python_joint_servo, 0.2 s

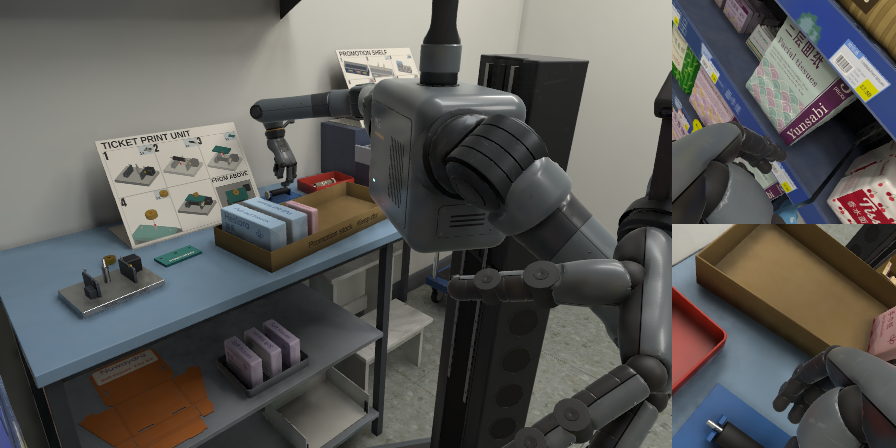R joints -28 84 19 71 95 -93 -150, 258 -750 84, 20 -35 -92, -47 79 -40, 36, tips 17 21 124, 26 73 125, 6 72 124, -13 41 66. L joints -40 23 92 129 -94 86 -101, 226 536 349, 87 -28 -40, -11 -91 41, 96, tips 17 13 122, 29 -106 123, 6 -107 125, -18 -107 121. Torso joints 657. Camera 367 745 542, -18 -90 -39, -98 19 0
right.servo_j([-0.488, 1.464, 0.331, 1.237, 1.664, -1.630, -2.625])
right.gripper.move(0.036)
right.move_thumb(0.017, 0.021, 0.124)
right.move_index(0.026, 0.073, 0.125)
right.move_middle(0.006, 0.072, 0.124)
right.move_ring(-0.013, 0.041, 0.066)
left.servo_j([-0.706, 0.404, 1.607, 2.253, -1.637, 1.493, -1.770])
left.gripper.move(0.096)
left.move_thumb(0.017, 0.013, 0.122)
left.move_index(0.029, -0.106, 0.123)
left.move_middle(0.006, -0.107, 0.125)
left.move_ring(-0.018, -0.107, 0.121)
torso.move(0.657)

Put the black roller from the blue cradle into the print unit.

right.servo_j([-0.389, 1.454, 0.235, 1.168, 1.645, -1.621, -2.659])
right.move_thumb(0.016, 0.021, 0.124)
right.move_middle(0.006, 0.072, 0.125)
left.servo_j([-0.706, 0.405, 1.607, 2.255, -1.637, 1.493, -1.767])
